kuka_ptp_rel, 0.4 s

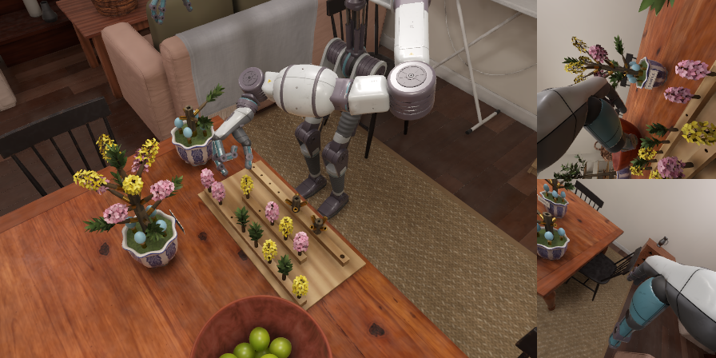R joints -23 67 43 129 65 -73 24, 468 -504 1114, 0 0 -100, 100 0 0, 119, tips 21 -14 152, 30 130 154, 6 130 155. L joints 84 44 -94 108 11 -87 48, 746 237 1009, 27 67 -69, -96 24 -14, 35, tips 22 -20 153, 22 -96 154, 9 -54 92. Torso joints 551. Base. Camera 1184 900 1866, -42 -50 -76, -75 66 -1

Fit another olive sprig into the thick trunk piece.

R: PTP_REL {A1 0.03, A2 -0.08, A3 0.17, A4 0.09, A5 0.04, A6 -0.09, A7 -0.03}
L: PTP_REL {A1 -1.00, A2 -2.32, A3 0.75, A4 -13.15, A5 6.16, A6 2.42, A7 -2.53}
L: GRIP(35.4)
